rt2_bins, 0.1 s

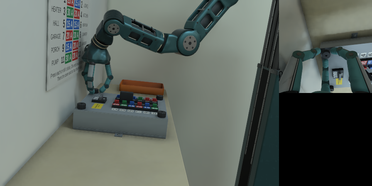R 551 163 77, 0 0 -100, -84 53 0, 33, tips 0 -25 153, 22 13 153, -21 12 153. Base. Camera 291 1100 300, 10 -97 -23, -99 -13 10

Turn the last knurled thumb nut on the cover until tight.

0 128 128 128 128 128 128 199 128 128 128 128 128 128 128 128 128 128 128 128
